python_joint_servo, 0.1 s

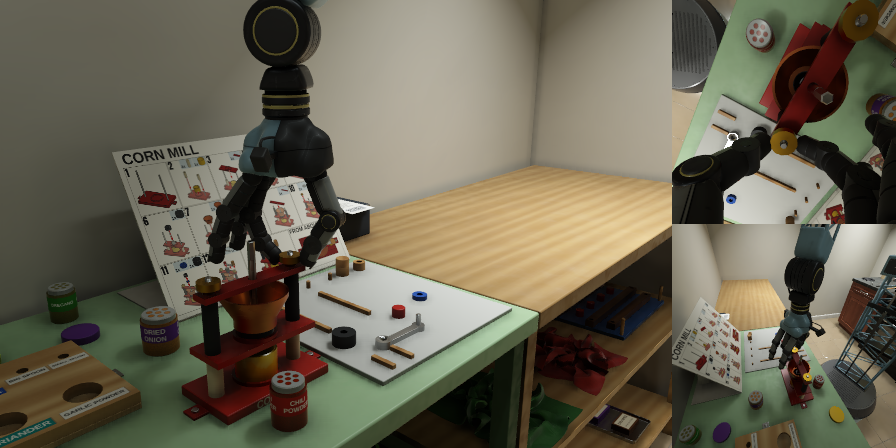R joints 26 54 16 107 -32 24 9, 671 -143 171, 0 0 -100, 100 8 0, 24, tips 0 -25 176, 30 95 176, 0 23 178, -30 95 176. Torso joints 810. Camera 320 546 431, 37 -89 -28, -92 -38 -1
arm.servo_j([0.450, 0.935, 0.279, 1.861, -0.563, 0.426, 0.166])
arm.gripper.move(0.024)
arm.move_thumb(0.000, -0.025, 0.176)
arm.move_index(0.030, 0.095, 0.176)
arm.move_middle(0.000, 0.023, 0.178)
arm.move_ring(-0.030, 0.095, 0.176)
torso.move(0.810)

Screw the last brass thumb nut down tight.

arm.servo_j([0.442, 0.935, 0.276, 1.862, -0.562, 0.424, 0.172])
arm.gripper.move(0.022)
arm.move_thumb(0.000, -0.023, 0.175)
arm.move_index(0.030, 0.094, 0.176)
arm.move_middle(0.000, 0.021, 0.177)
